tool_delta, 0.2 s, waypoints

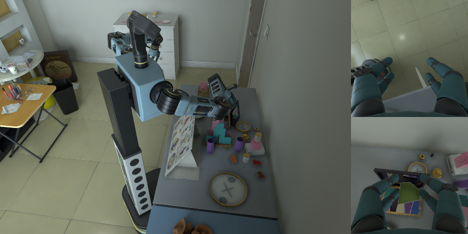R 337 970 1208, 58 81 -2, -3 0 -100, 40, tips 19 -28 131, 19 28 131, -19 29 131, -19 -29 131. L -217 904 1665, -29 94 15, 47 1 88, 67, tips 19 42 131, 19 -42 131, -19 -41 131, -19 42 131. Base. Camera 1926, -2 66 75, 100 3 0

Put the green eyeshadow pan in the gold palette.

R454504539491501513499t500500500i500500500m500493499r500508499 L500500500500500500499t500500500i500500500m500500500r500500500 B500500500
